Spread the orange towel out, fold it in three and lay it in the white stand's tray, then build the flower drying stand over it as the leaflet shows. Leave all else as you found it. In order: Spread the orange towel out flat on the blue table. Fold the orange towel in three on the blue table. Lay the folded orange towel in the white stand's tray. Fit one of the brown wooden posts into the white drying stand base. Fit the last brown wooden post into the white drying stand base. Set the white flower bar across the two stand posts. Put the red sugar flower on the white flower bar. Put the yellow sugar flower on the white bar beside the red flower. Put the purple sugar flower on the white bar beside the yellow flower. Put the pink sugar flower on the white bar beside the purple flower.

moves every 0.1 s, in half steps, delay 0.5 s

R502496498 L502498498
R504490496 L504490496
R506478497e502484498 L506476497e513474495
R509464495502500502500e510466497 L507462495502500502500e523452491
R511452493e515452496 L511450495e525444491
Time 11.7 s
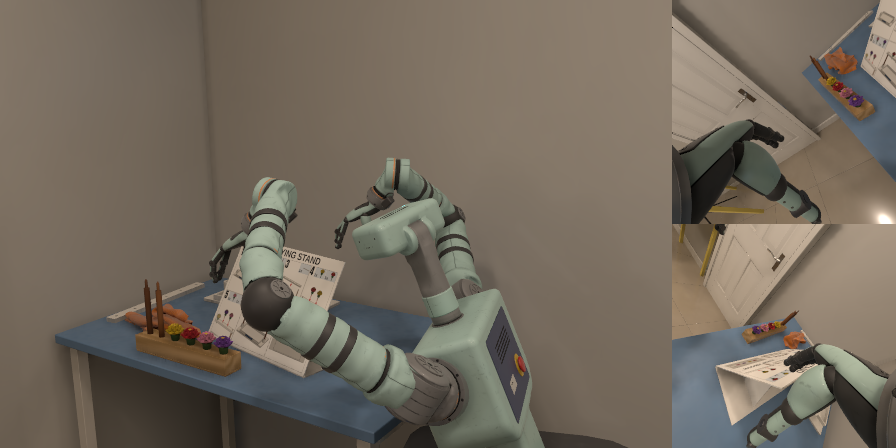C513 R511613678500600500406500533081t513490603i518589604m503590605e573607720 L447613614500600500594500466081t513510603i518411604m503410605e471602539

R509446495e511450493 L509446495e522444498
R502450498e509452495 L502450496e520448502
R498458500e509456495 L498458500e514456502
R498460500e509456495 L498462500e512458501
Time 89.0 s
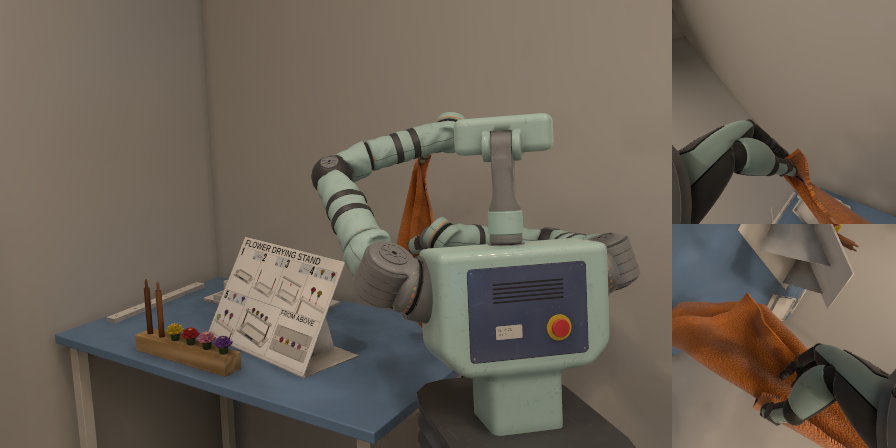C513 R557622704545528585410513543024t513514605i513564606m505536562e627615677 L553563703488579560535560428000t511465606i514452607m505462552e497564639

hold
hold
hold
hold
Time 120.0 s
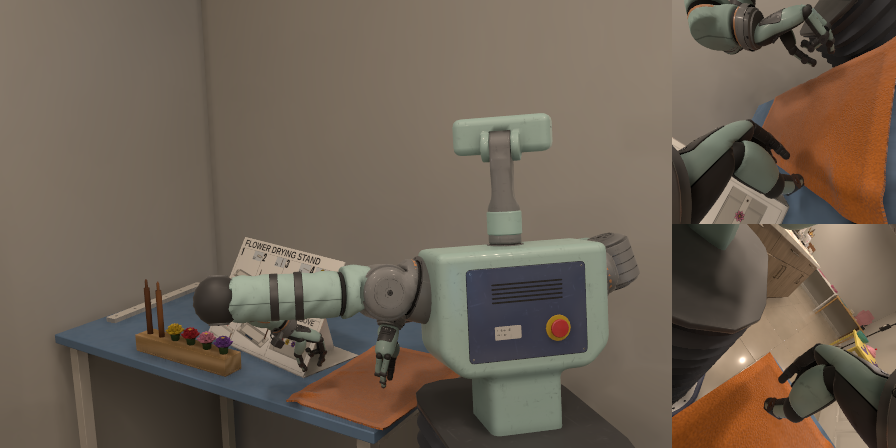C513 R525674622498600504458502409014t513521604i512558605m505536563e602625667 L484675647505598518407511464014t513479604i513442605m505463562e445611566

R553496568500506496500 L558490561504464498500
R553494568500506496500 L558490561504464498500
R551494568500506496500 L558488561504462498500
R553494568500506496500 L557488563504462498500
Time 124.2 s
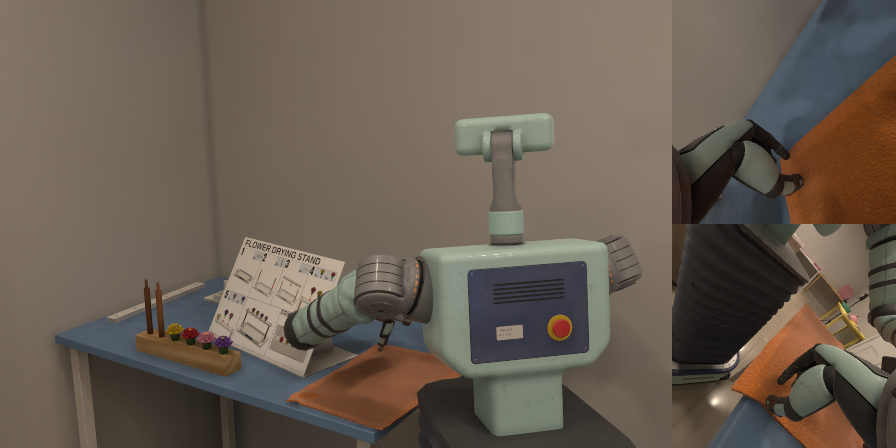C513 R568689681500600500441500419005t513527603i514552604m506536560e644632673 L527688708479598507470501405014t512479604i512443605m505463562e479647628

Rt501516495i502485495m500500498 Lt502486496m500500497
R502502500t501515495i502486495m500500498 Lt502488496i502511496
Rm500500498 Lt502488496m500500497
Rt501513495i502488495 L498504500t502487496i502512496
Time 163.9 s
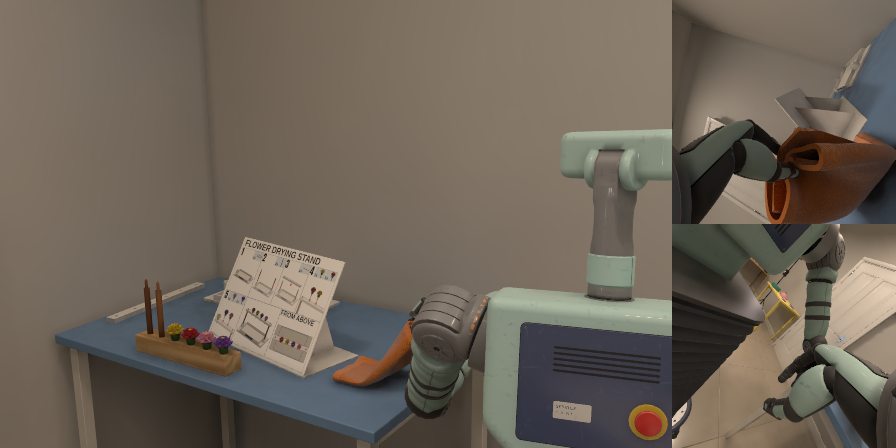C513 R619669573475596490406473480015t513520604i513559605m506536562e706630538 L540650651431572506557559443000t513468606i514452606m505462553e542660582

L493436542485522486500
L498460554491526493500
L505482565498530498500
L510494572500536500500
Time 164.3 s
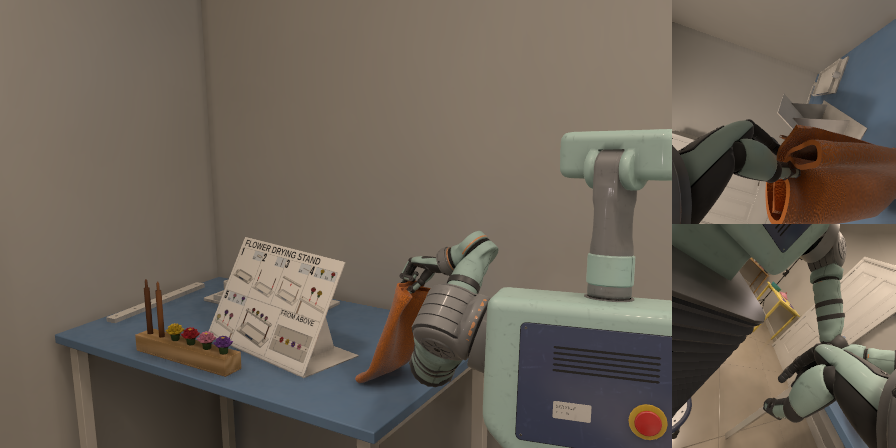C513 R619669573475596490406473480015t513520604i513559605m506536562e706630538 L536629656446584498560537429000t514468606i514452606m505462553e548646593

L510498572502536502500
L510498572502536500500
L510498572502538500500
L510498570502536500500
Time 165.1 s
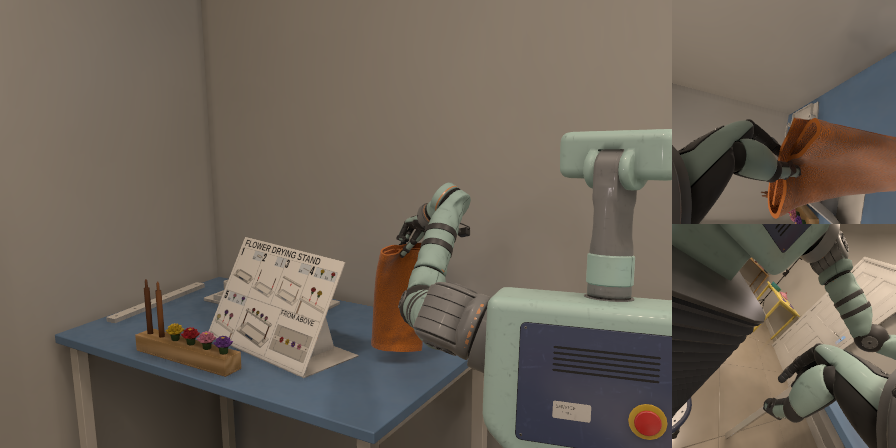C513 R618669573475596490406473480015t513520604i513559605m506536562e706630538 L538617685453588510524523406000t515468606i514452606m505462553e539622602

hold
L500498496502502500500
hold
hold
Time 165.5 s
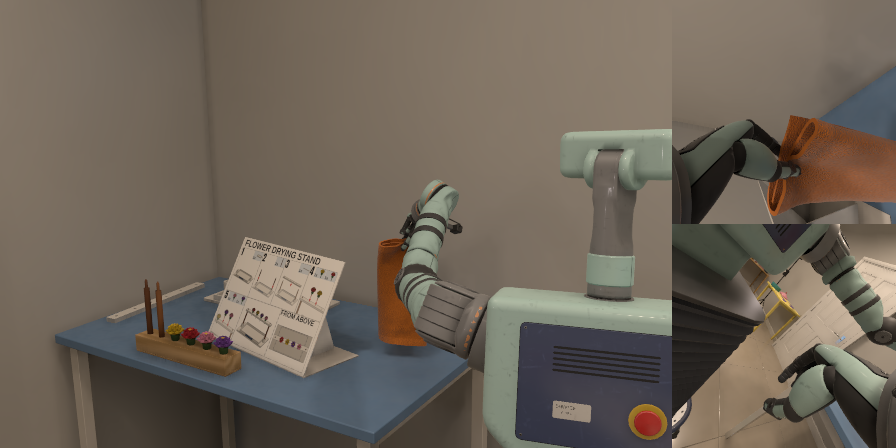C513 R618669573475596490406473480015t513520604i513559605m506536562e706630538 L540616698456588519504523403000t515467606i514452606m505462553e539614603

hold
hold
hold
L503496492
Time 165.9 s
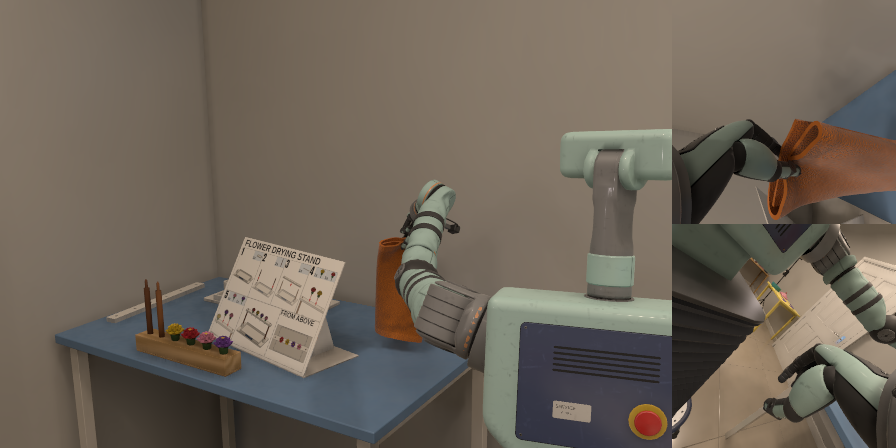C513 R618669573475596490406473480015t513520604i513559605m506536562e706630538 L540617699456587521501524403000t515467606i514452606m505462553e539614603

hold
hold
hold
hold
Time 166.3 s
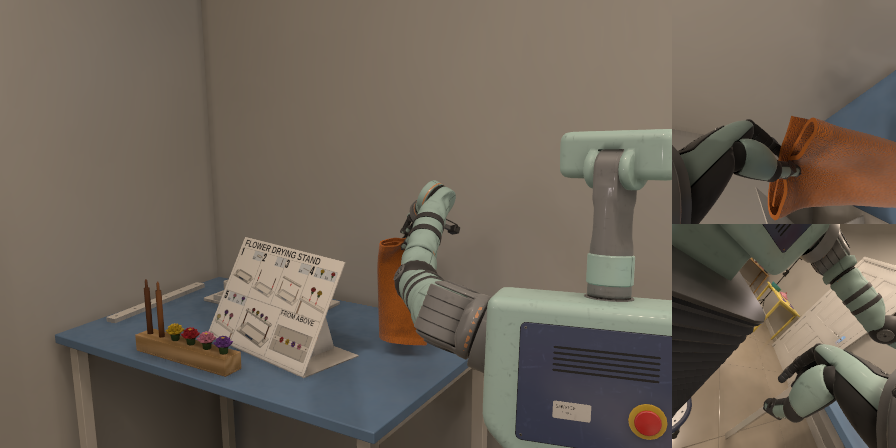C513 R618669573475596490406473480015t513520604i513559605m506536562e706630538 L540617699456587521501524403000t515467606i514452606m505462553e539614603

hold
hold
hold
hold
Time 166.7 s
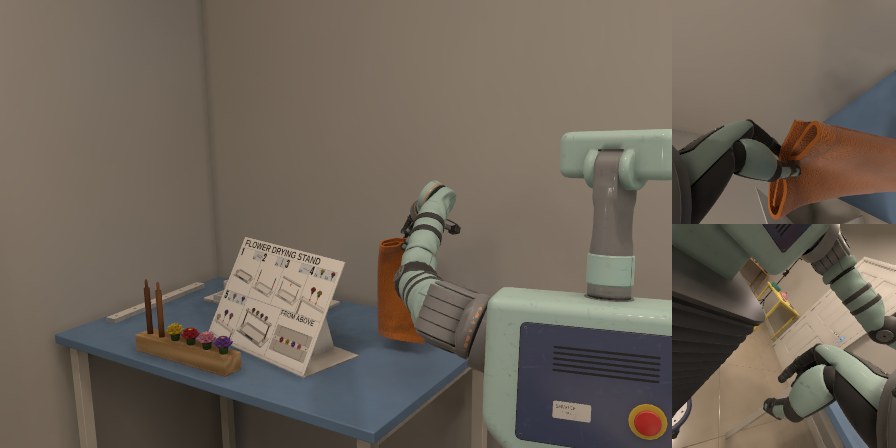C513 R618669573475596490406473480015t513520604i513559605m506536562e706630538 L541617699456587521501524403000t515467606i514452606m505462553e539614603

hold
hold
hold
hold
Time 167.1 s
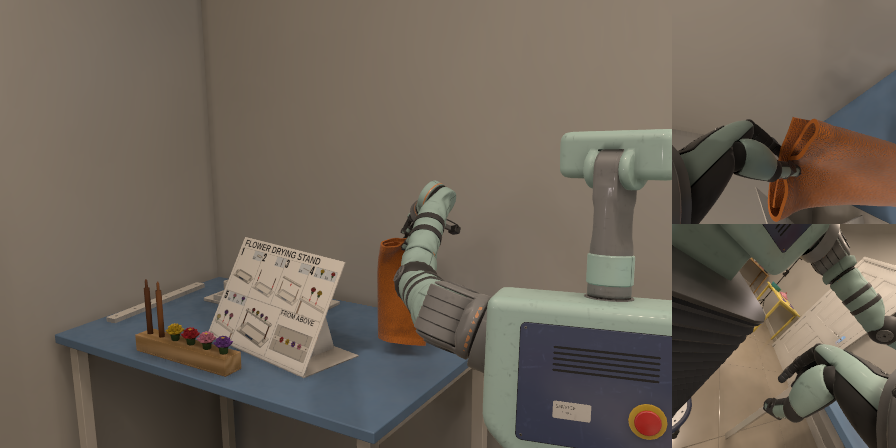C513 R618669573475596490406473480015t513520604i513559605m506536562e706630538 L541617699456587521501524403000t515467606i514452606m505462553e539614603

hold
hold
hold
hold
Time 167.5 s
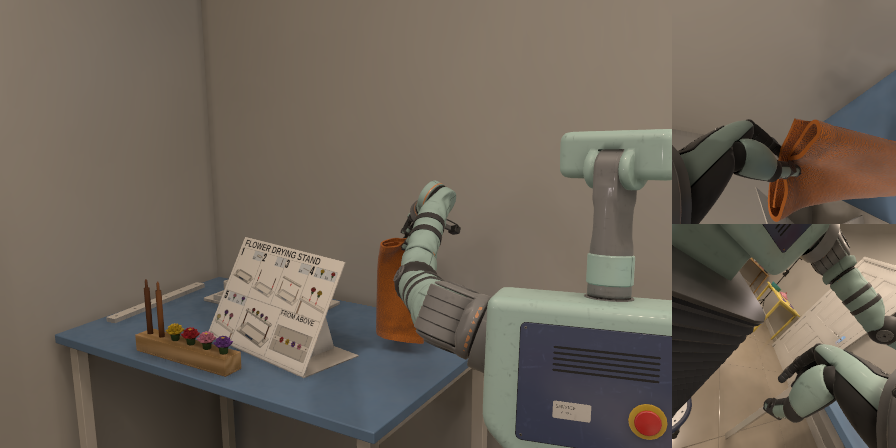C513 R618669573475596490406473480015t513520604i513559605m506536562e706630538 L541617699456587521501524403000t515467606i514452606m505462553e539614603

hold
hold
hold
hold
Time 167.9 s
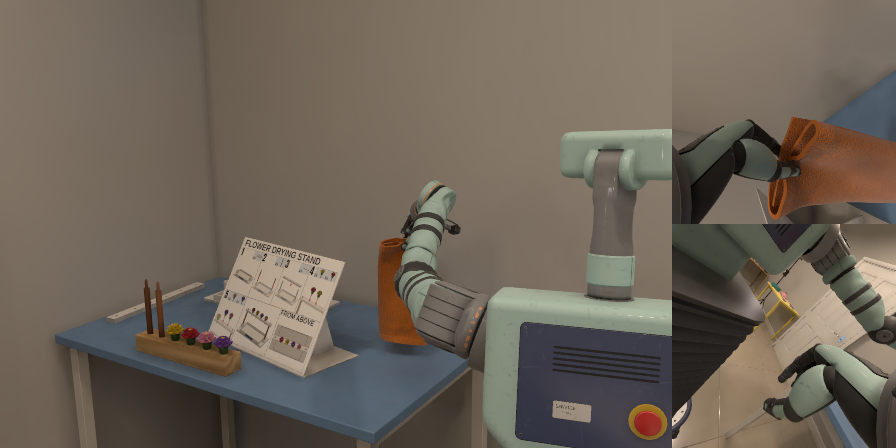C513 R618669573475596490406473480015t513520604i513559605m506536562e706630538 L541617699456587521501524403000t515467606i514452606m505462553e539614603

hold
hold
hold
hold
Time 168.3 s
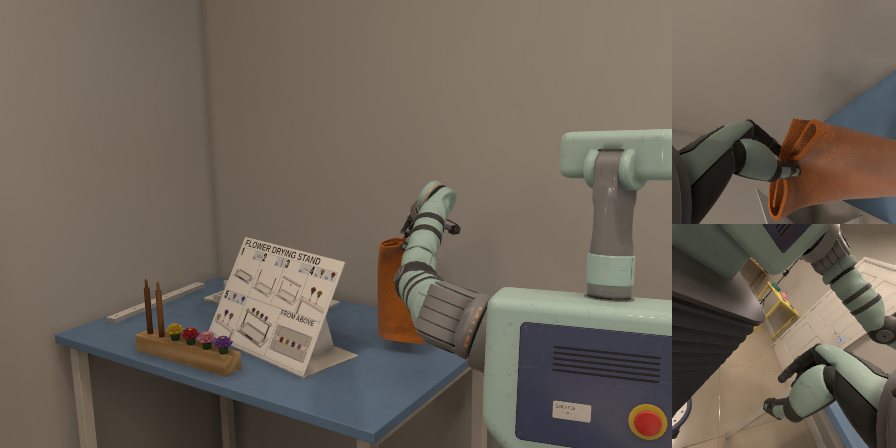C513 R618669573475596490406473480015t513520604i513559605m506536562e706630538 L541617699456587521501524403000t515467606i514452606m505462553e539614603

hold
hold
hold
hold
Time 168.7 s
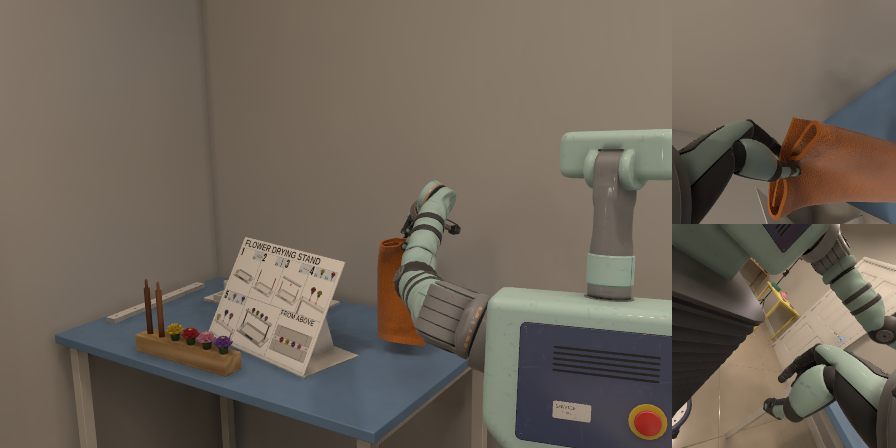C513 R618669573475596490406473480015t513520604i513559605m506536562e706630538 L541617699456587521501524403000t515467606i514452606m505462553e539614603

hold
B499502499
B498506497
B496510494
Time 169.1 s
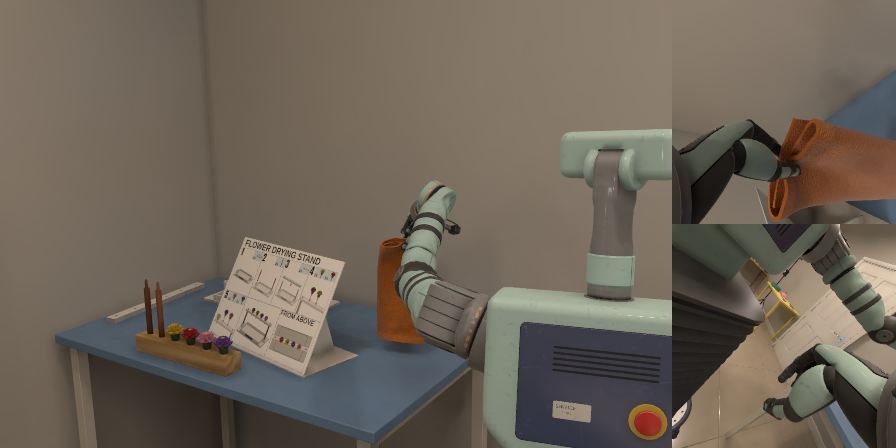C513 R618669573475596490406473480015t513520604i513559605m506536562e706630538 L541617699456587521501524403000t515467606i514452606m505462553e539614603

B494513492
B493517490
B492521487
L498498498 B490524485
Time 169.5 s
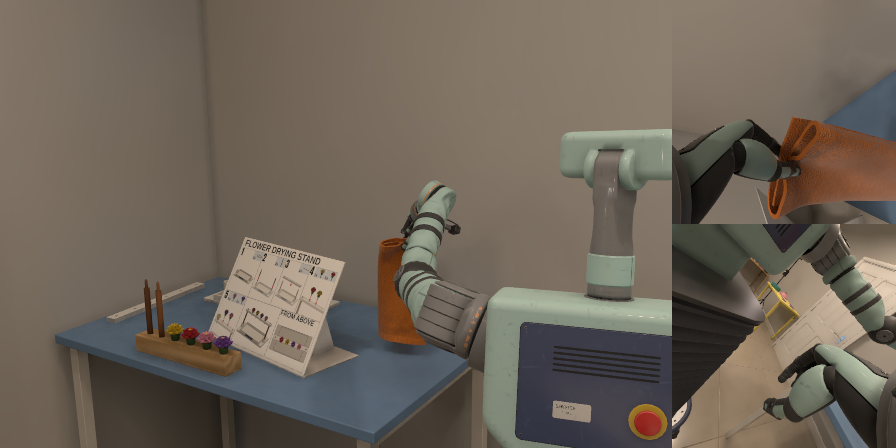C513 R618669573475596490406473480015t513520604i513559605m506536562e705630537 L541617699456587521501524403000t515467606i514452606m505462553e538614603

B488527484
B487531482
B486534479
B485538477
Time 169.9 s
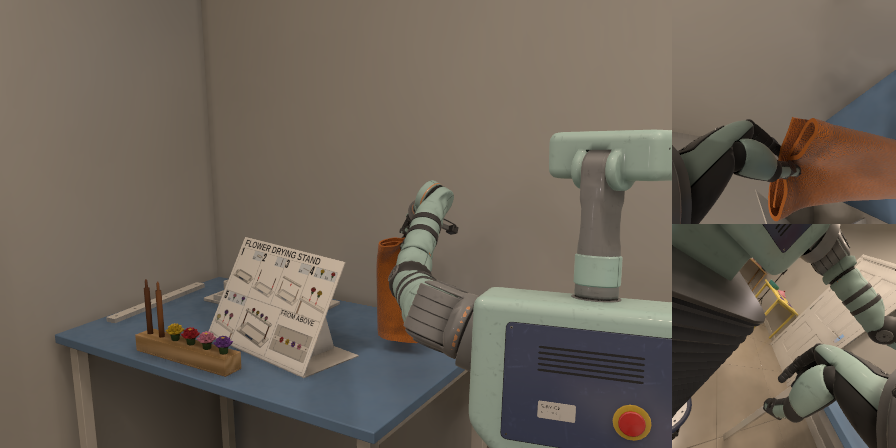C513 R613669572475596491405473483015t513520604i513559605m506536562e698630534 L539616700457587523498524403000t515467606i514452606m505462553e534614605

B484541476
B483543474
B481546472
B480549470
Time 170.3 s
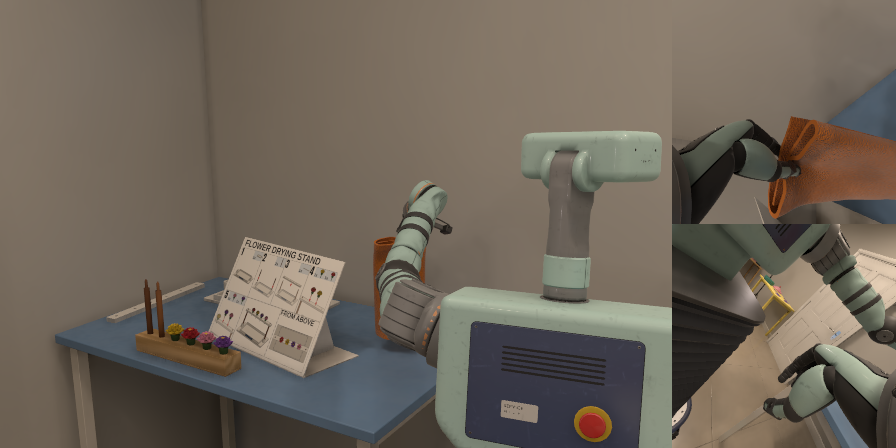C513 R604669571474596492404473488015t513520604i513559605m506536562e686630527 L537617703458587525493524403000t515467606i514452606m505462553e526614607

B479552469
B479554468
B478557466
B477559465
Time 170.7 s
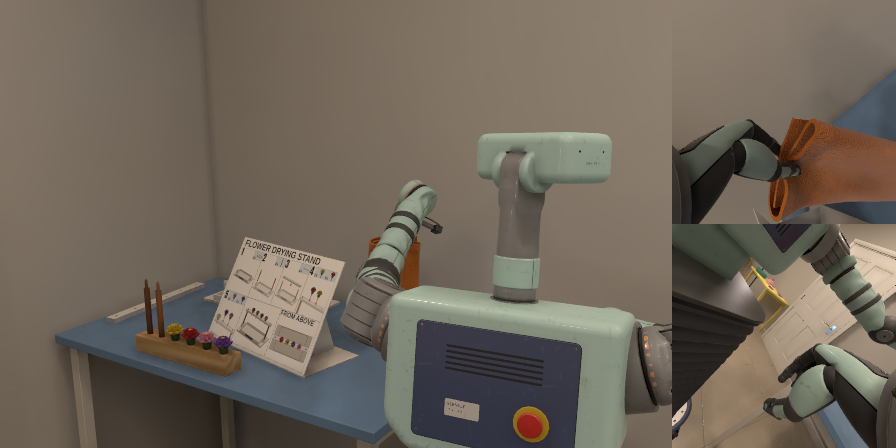C513 R590669570474596494404473495015t513520604i513559605m506536562e668630520 L534617707460587528485524404000t515467606i514452606m505462553e515614612

B476561464
B476562463
B476563462
B475565461
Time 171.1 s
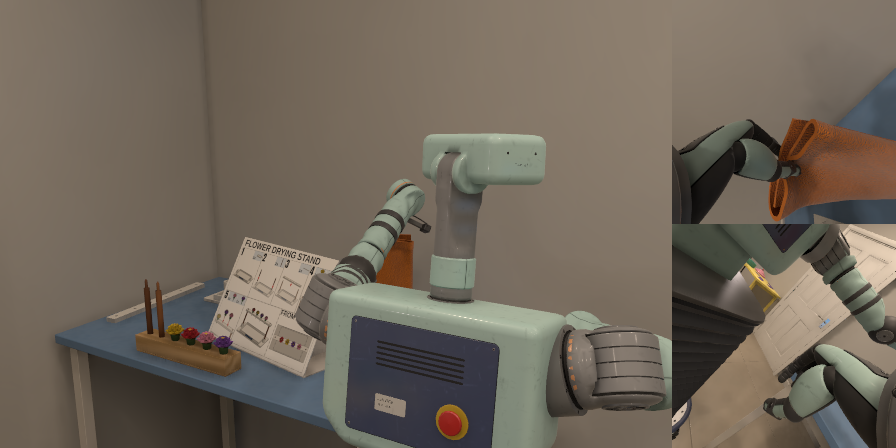C513 R573668569473596497404473505015t513520604i513559605m506536562e645630512 L530617711463587532476524406000t515467606i514452606m505462553e502614620

B474566460
B474568459
B474568460
B473568460
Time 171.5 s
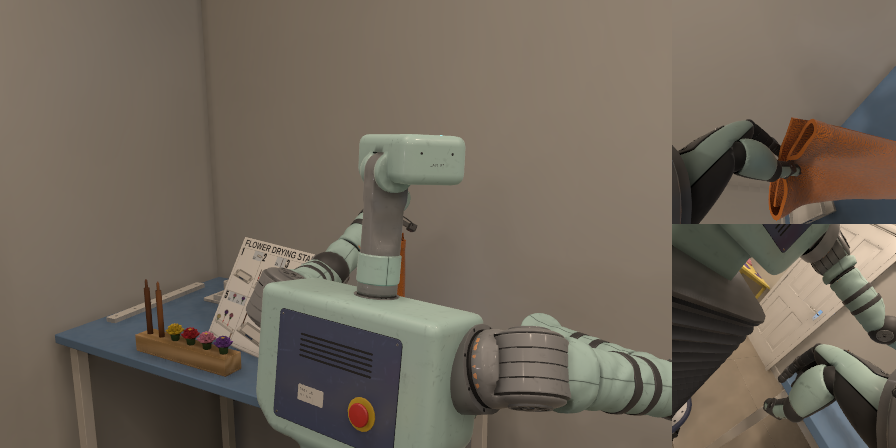C513 R553668572473596500405473516015t513520604i513559605m506536562e617630506 L526617717467587536465524409000t515467606i514452606m505462553e488614630

B473569459
B474569458
B474569459
B473569459
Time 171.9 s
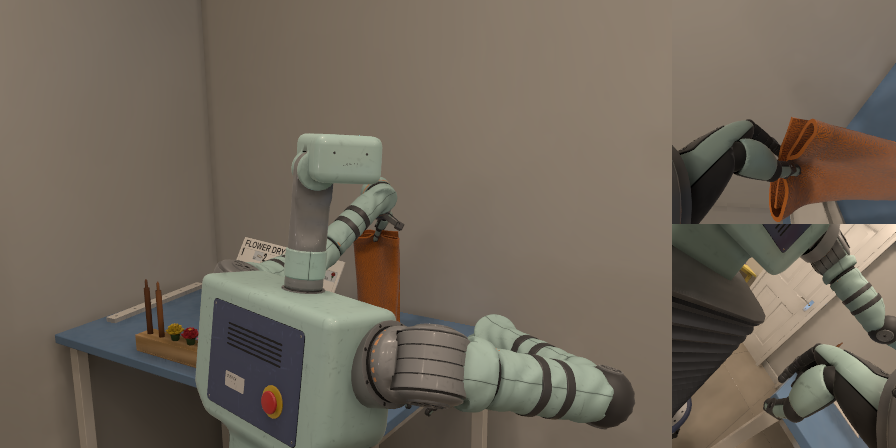C513 R531668577473596503408473528015t513520604i513559605m506536562e587630504 L523617724472587540454524414000t515467606i514452606m505462553e474614643

B474568459
B474567460
B474566461
B475565461
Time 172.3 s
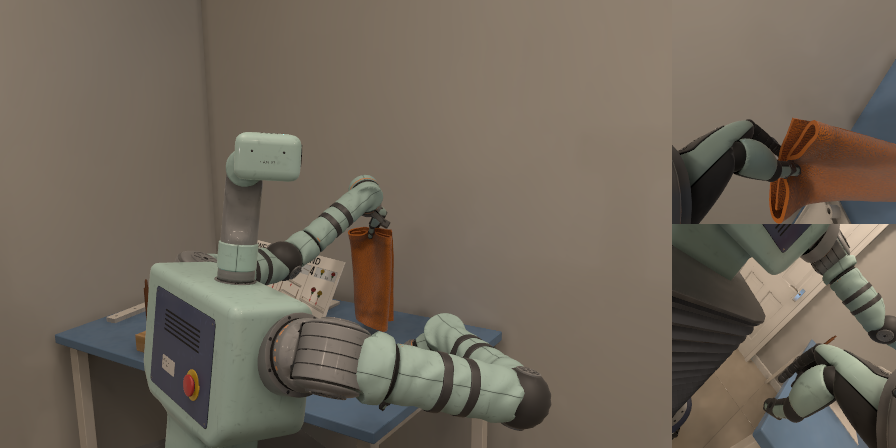C513 R510668585474596507412473539015t513520604i513559605m506536562e556630505 L521617732477587543444524421000t515467606i514452606m505462553e462614657

B476564462
B476563463
B476561463
B477558465
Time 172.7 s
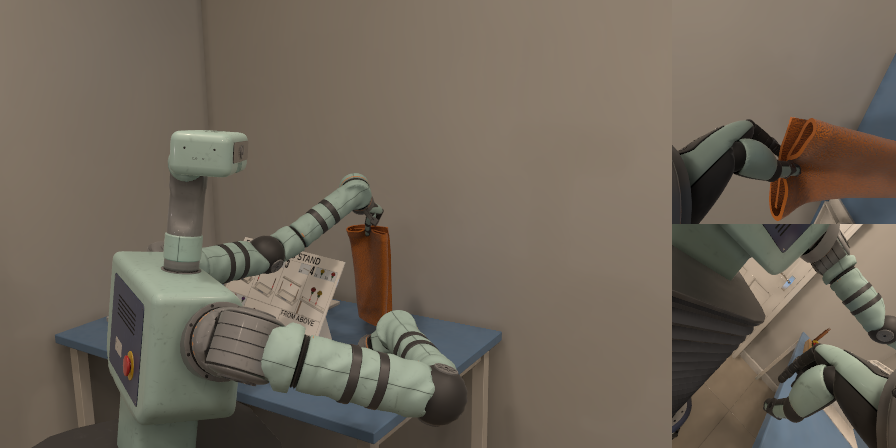C513 R490669595475596510418473550015t513520604i513559605m506536562e526630510 L520617740483587546434524429000t515467606i513452606m505462553e451614673

B478556466
B479554467
B479552469
B480549471
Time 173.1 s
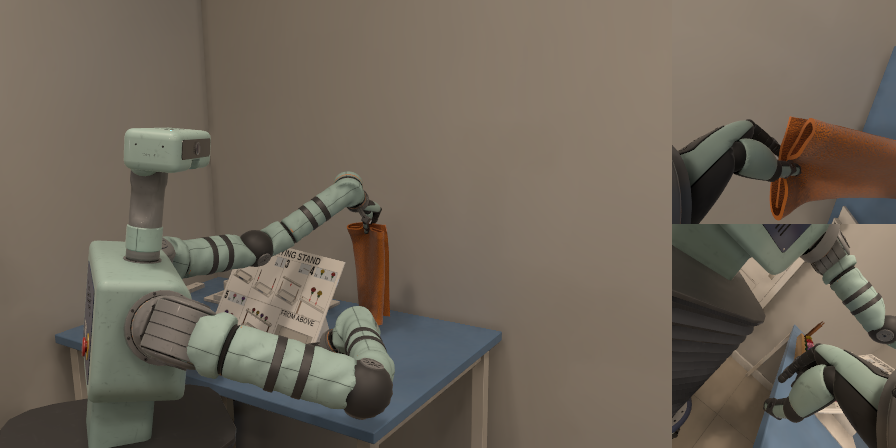C513 R473669607476596513424473559015t513520604i513559605m506536562e498630519 L519617748488587547426524437000t515467606i513452606m505462553e444614689

B482547472
B483544474
B484540476
B485537477
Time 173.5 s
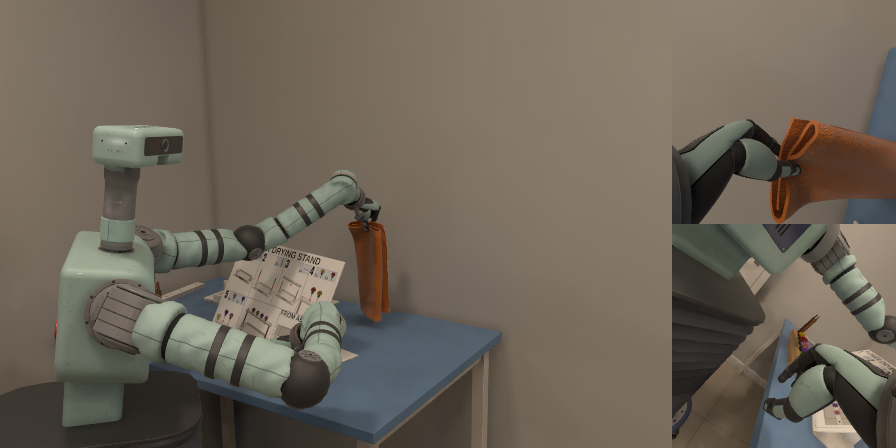C513 R459669619478596515431473567015t513520604i513559605m506536562e476630528 L520617754493587548420524445000t516467606i513452606m505462553e439614703

B486534479
B487531481
B488528483
B490525486
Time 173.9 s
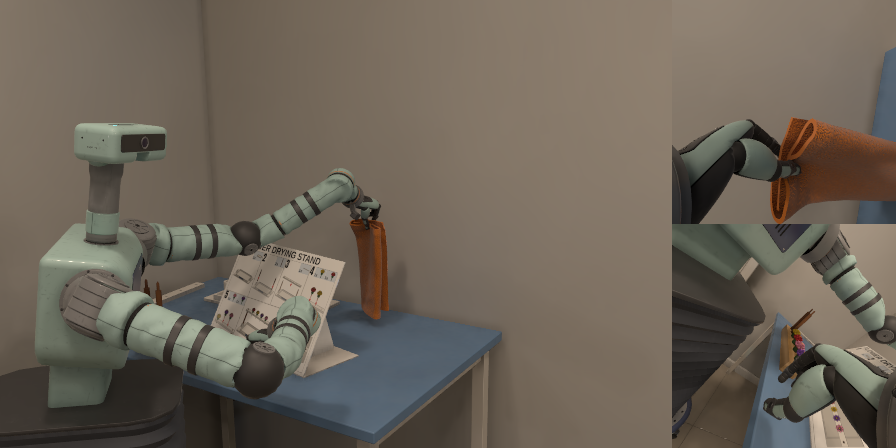C513 R449669631479596517437474573015t513520604i513559605m506536562e458630538 L521617760497587549416524452000t516467606i513452606m505462553e436614716

B492520488
B493517490
L499496492500500500500 B494513492
B496509494
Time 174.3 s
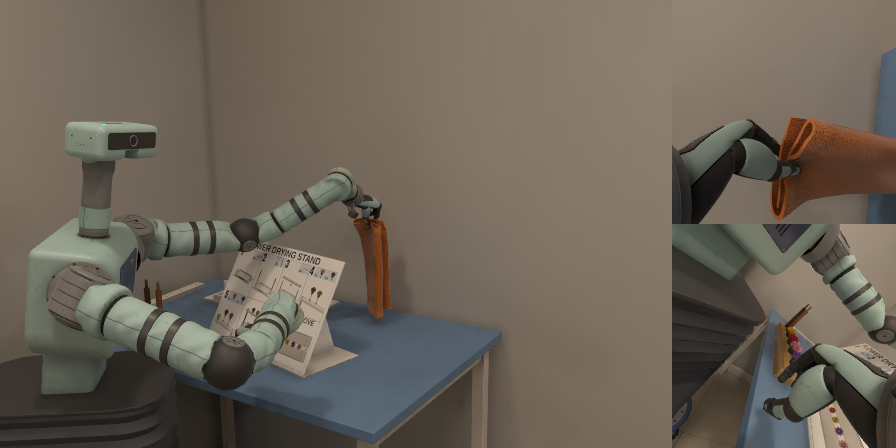C513 R442669639480596518441474577015t513520604i513559605m506536562e446630545 L522617763501587549413524457000t516467606i513452607m505462553e434614724

B498506496
hold
hold
hold
